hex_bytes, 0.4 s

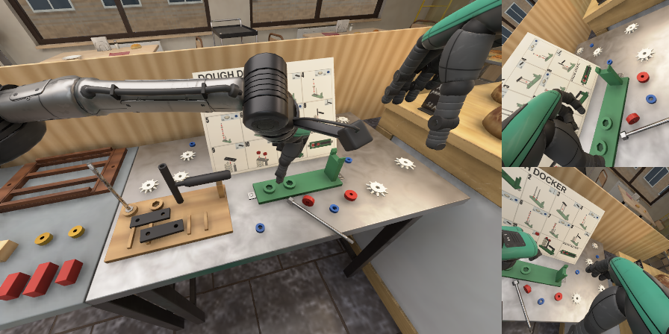R 210 123 224, 0 100 0, 14 0 99, 96, tips 15 -12 123, 21 106 124, 4 106 125, -13 107 122, -28 104 102. L 74 273 292, -4 100 7, -54 3 -84, 49, tips 15 -1 124, 16 -88 123, 6 -43 75, -10 -41 65, -22 -39 59. Base. Head 8 28. Camera 411, -3 69 72, 100 4 0

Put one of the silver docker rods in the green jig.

800800800800800800000800800800800800800800800800800800800800800800B8E87DA677F366D9AFBEC80B7477318148D1785800800800800800800800800800800800800800800
